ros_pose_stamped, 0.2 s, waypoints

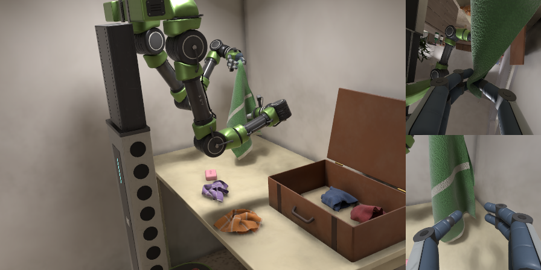R 515 13 295, 43 87 -24, 90 -41 16, 40, tips 0 -29 146, 12 28 147, -12 28 147. L 505 168 510, -36 -90 -24, 93 -34 -14, 0, tips 0 4 145, 12 -8 147, -12 -5 146. Base. Camera -469 -1557 815, 38 87 -31, 90 -43 -9
right_pose: {position: {x: 0.5146, y: 0.0132, z: 0.2951}, orientation: {x: -0.634, y: -0.468, z: -0.549, w: 0.279}}
right_gripper: {position: 0.0399}
right_thumb: {thumb_x: 0.0000, thumb_y: -0.0290, thumb_z: 0.1455}
right_index: {index_x: 0.0115, index_y: 0.0280, index_z: 0.1467}
right_middle: {middle_x: -0.0115, middle_y: 0.0280, middle_z: 0.1468}
left_pose: {position: {x: 0.5047, y: 0.1677, z: 0.5101}, orientation: {x: 0.621, y: 0.487, z: -0.532, w: 0.308}}
left_gripper: {position: 0.0000}
left_thumb: {thumb_x: 0.0000, thumb_y: 0.0043, thumb_z: 0.1445}
left_index: {index_x: 0.0115, index_y: -0.0077, index_z: 0.1469}
left_middle: {middle_x: -0.0115, middle_y: -0.0049, middle_z: 0.1465}
base: {forward: 0.0000, left: 0.0000, turn_left: 0.000}

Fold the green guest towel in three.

right_pose: {position: {x: 0.5159, y: 0.0139, z: 0.2957}, orientation: {x: -0.629, y: -0.475, z: -0.549, w: 0.279}}
right_gripper: {position: 0.0401}
right_thumb: {thumb_x: 0.0000, thumb_y: -0.0295, thumb_z: 0.1458}
right_index: {index_x: 0.0115, index_y: 0.0277, index_z: 0.1470}
right_middle: {middle_x: -0.0115, middle_y: 0.0276, middle_z: 0.1471}
left_pose: {position: {x: 0.5028, y: 0.1689, z: 0.5103}, orientation: {x: 0.626, y: 0.478, z: -0.536, w: 0.304}}
left_gripper: {position: 0.0001}
left_thumb: {thumb_x: 0.0000, thumb_y: -0.0181, thumb_z: 0.1310}
left_index: {index_x: 0.0115, index_y: 0.0110, index_z: 0.1376}
left_middle: {middle_x: -0.0115, middle_y: 0.0132, middle_z: 0.1372}
